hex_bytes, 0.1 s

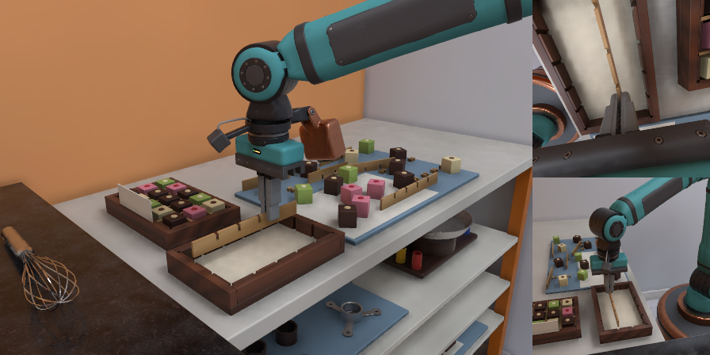R -2 304 686, 0 100 0, -68 0 73, 3. Camera 371, -1 34 94, 100 3 0

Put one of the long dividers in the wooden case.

8067FF827800800800FFB
